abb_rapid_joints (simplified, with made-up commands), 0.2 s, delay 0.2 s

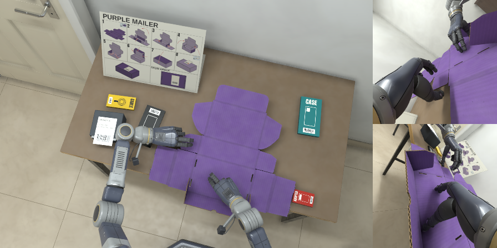R joints 47 22 -78 106 28 -60 -21, 461 -12 798, 27 5 -96, 55 81 20, 96, tips 15 -12 123, 24 106 124, 7 108 125, -10 40 66, -22 39 60. L joints 37 50 -41 46 106 -84 -107, 596 177 846, 32 -57 -76, 2 81 -59, 57, tips 15 -11 124, 23 -83 125, 6 -83 125, -10 -40 66, -22 -39 60. Torso joints 521. Base. Camera 212 51 2279, 30 9 -95, 26 -97 -1
T_ROB_R: MoveAbsJ [46.8,21.8,-78.1,106.1,27.5,-59.8,-20.7], v10, fine, tool0;
T_ROB_R: g_MoveTo 96.0;
T_ROB_R: Set_thumb [15.4,-11.6,122.9];
T_ROB_R: Set_index [24.0,106.2,123.8];
T_ROB_R: Set_middle [6.7,107.7,124.7];
T_ROB_R: Set_ring [-10.0,40.3,66.0];
T_ROB_R: Set_little [-21.5,39.3,59.7];
T_ROB_L: MoveAbsJ [37.0,49.7,-41.5,45.9,106.0,-83.7,-106.8], v10, fine, tool0;
T_ROB_L: g_MoveTo 56.8;
T_ROB_L: Set_thumb [15.3,-11.1,124.2];
T_ROB_L: Set_index [23.3,-82.9,125.4];
T_ROB_L: Set_middle [6.5,-82.9,124.9];
T_ROB_L: Set_ring [-10.0,-39.9,66.4];
T_ROB_L: Set_little [-21.5,-39.4,60.0];
Set_torso [520.9];
Set_base [0.0,0.0,0.0];

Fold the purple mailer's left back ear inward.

T_ROB_R: MoveAbsJ [48.3,21.4,-78.8,105.1,28.6,-58.5,-23.0], v30, fine, tool0;
T_ROB_R: Set_thumb [10.8,-14.9,121.2];
T_ROB_R: Set_index [24.9,106.0,123.8];
T_ROB_R: Set_middle [6.7,106.8,125.7];
T_ROB_R: Set_ring [-10.0,40.3,66.1];
T_ROB_R: Set_little [-21.3,39.3,59.8];
T_ROB_L: MoveAbsJ [35.0,47.9,-42.7,49.7,104.4,-79.3,-104.4], v150, fine, tool0;
T_ROB_L: g_MoveTo 56.6;
T_ROB_L: Set_thumb [15.4,-10.8,124.3];
T_ROB_L: Set_index [23.3,-82.6,125.1];
T_ROB_L: Set_middle [6.4,-83.1,124.9];
T_ROB_L: Set_ring [-10.1,-40.0,65.8];
T_ROB_L: Set_little [-21.3,-39.4,60.1];
